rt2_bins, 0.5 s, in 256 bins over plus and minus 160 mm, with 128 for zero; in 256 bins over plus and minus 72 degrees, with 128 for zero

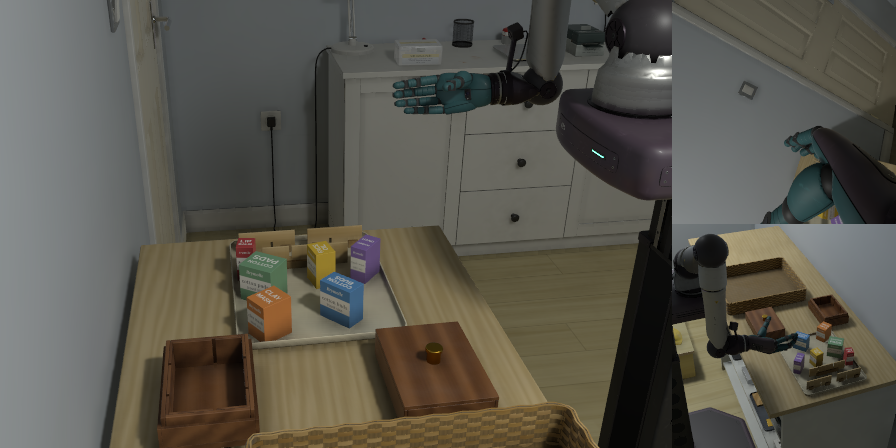R 308 -291 329, 84 54 10, 55 -80 -23, 96, tips 15 -12 123, 21 106 124, 4 106 125, -13 107 122, -28 104 102. Base. Camera 681 1018 725, -15 -88 -45, -99 16 0

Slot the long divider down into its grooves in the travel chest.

0 128 128 86 128 128 128 0 128 128 128 128 128 128 128 128 128 128 128 128 128 128 128 128 128 128
